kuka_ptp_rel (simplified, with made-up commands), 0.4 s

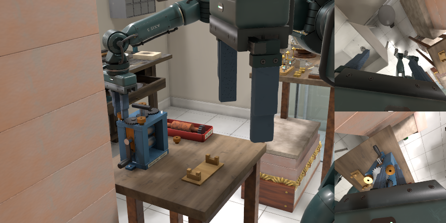R joints 100 35 -120 57 -69 74 162, 597 -320 164, 1 0 -100, 58 -81 0, 24. L joints -27 132 33 84 126 -93 17, 455 382 414, 0 0 -100, 0 -100 0, 110. Torso joints 419. Base. Camera 577 769 561, -10 -93 -35, -99 12 -4

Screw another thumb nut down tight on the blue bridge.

R: PTP_REL {A1 0.17, A2 0.06, A3 -0.18, A4 0.46, A5 -0.34, A6 -0.25, A7 1.69}
R: GRIP(39.2)
